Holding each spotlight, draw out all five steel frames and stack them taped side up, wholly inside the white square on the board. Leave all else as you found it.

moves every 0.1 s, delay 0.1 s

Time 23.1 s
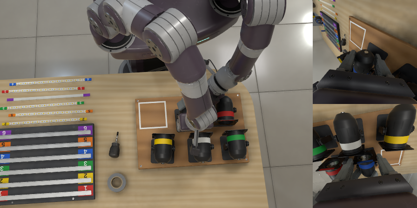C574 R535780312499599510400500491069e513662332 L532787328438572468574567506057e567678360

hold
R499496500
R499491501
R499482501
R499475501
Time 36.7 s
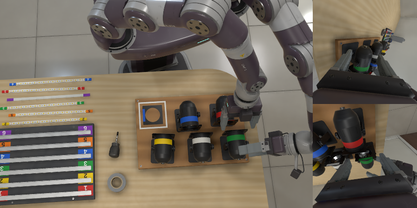C574 R571777311502594465600500506084e532666349 L576783290418557494443418496074e600703340

R500509498 L486508500
R500504499499499500500 L493503500
R499501500499499500474 L496501501500500499472
R498499500500500500500
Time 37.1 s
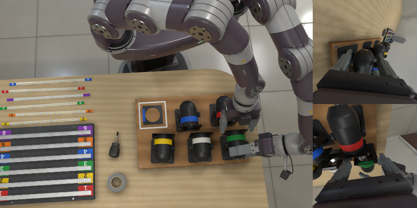C574 R571781309502594465600500507079e534669348 L571787290418557494443418496074e597705339

R498499500 L498500500500500500500
L498499500
hold
R499499501
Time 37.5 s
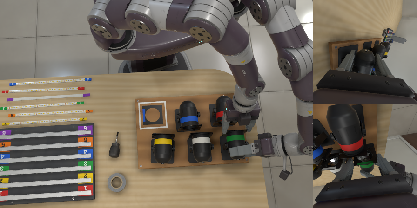C574 R571781309502594465600501507069e534669348 L571787290418557494443418496057e597705338

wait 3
R499495501
R499490501
R498482501
R498475501
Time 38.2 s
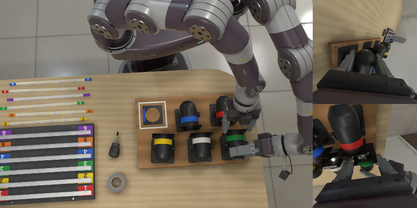C574 R571779309502594465600500507069e533668348 L571787290418557494443418496057e597705338

R498470501
R498470500
R498473500
R497478501500501499500 L499499501500500500516
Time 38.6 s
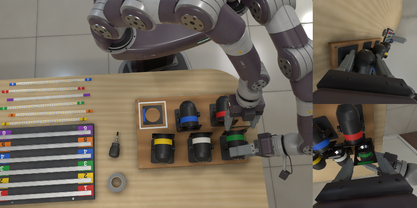C574 R571767309502594465600500507069e528661350 L571787290418557494443418496057e597705338

R491480502501504494500
R484480504502508488500 L500498501
R477485506505514481500 L503495501
R472493507508517477500 L509491502
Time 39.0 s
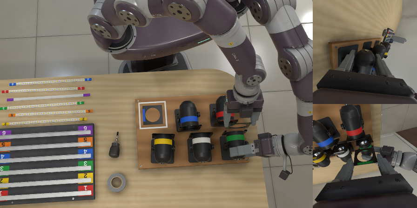C574 R568758310509593466600490501069e520653353 L571787290418557494443418496057e597705338

R470497507509517477500 L518485502
R470499508510516479500 L525481503
R466502510512515479500 L522483503
R460506511514516478500 L516487502
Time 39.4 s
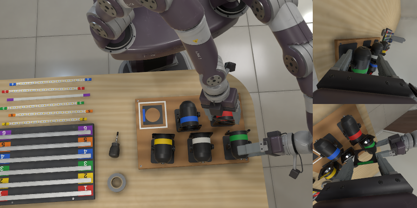C574 R556756312533590472587460473069e505646353 L578781291418557493443418496073e601703340

R455508511517516477500 L507493501
R453510511520516478500
R454512512523515479500
R455513512524514480500
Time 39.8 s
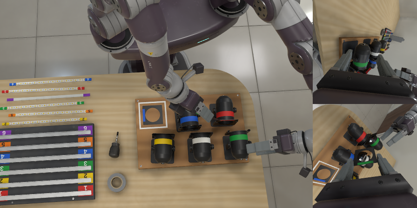C574 R538759317557580482560444442069e493646346 L583778291418557494443418496073e603702341

R457514511525514482500 L500499501
R459516511527513484500
R461518511529512485500
R462521509529511486500
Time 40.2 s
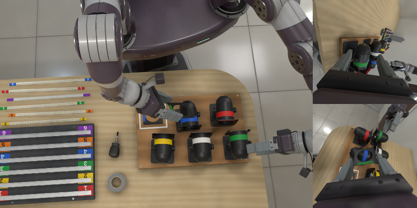C574 R519764322576565495529459414069e475657325 L583778291418557494443418496073e603702341

R462528509526510489500
R463536508522509492500
R472545506516506496500
R482550504509503500500
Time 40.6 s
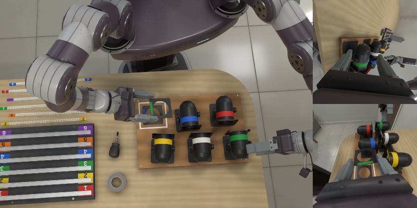C574 R503775326587549504508492401069e447679313 L583778291418558494443418496073e603702341

R492542502
R497529501501500503500
R499517501
R500509501
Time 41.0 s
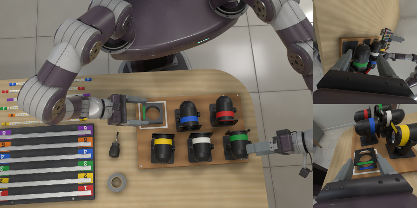C574 R499792327588548505506501400069e439697309 L583778291418558494443418496073e603702341

Re505502508
Re504498509
Re503499507
Re503499507
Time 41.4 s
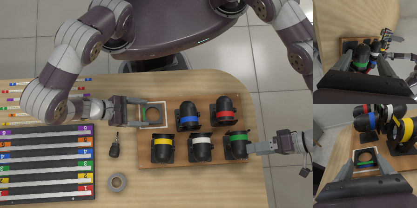C574 R499795327587549505506501400069e440699309 L583778291418558494443418496073e603702341

hold
Re503500507
Re503500507
Re503500507
Re503500507
Re503500507
Re503500507
R501500501 L501499501
hold
R501499501
Re503499507
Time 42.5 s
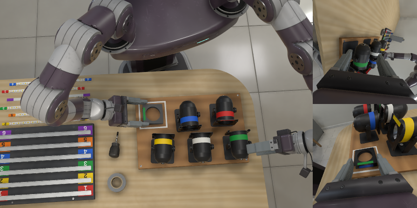C574 R499795327587549506506501400069e440699309 L583778291418557494443418496073e603702341

hold
R500501501
R500504501
R499505501
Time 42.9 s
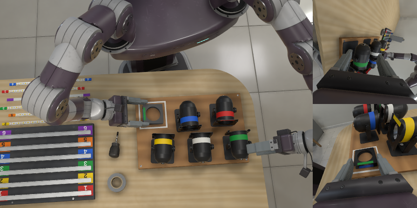C574 R499796327587549506506501400069e441699310 L583778291418557494443418496073e603702341

R499504501
R500501501499500500510
R500499501499500500507
hold
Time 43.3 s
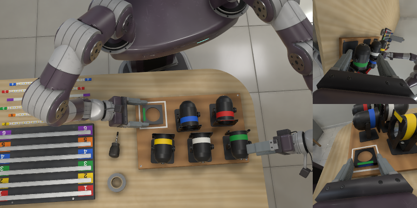C574 R499797327587549505506500400078e440701310 L583778291418558494443418496073e603702341

hold
R501495501e503495502 L500498501
R503487502499499500500e507486504 L500495501
R506477502496495503500 L500490501499500500500
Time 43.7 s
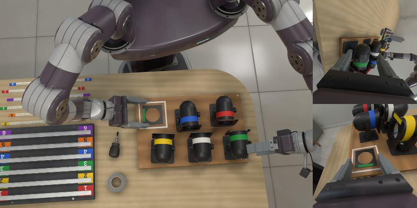C574 R499796327587549505506500400076e441700310 L583778291418558494443418496073e603702341

R511467500491489507500 L500485501
R516466499486485511500 L498483501500501499500
R516473498482483514500 L496483499500502498500
R514480497480482515500 L493484498502502498500
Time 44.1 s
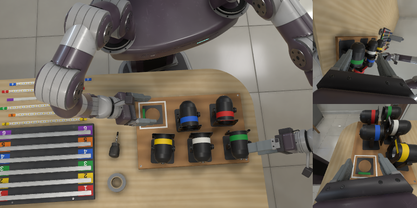C574 R504783326578561511524486404076e453681312 L582772291419559494442419497073e602697342

R513483496480481515500 L489485497503503497500
R513485496479481515508 L487487496503504497500
R514486495479481514500 L486489496503504497500
R516486494479480513500 L485491496503504497500
